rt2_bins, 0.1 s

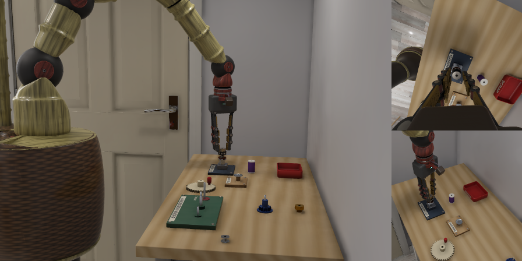R 643 -91 96, 1 0 -100, 93 -36 1, 32. Base. Camera -414 -1369 453, 58 79 -18, 81 -59 0

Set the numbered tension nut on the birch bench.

0 128 127 128 129 127 86 194 128 128 128
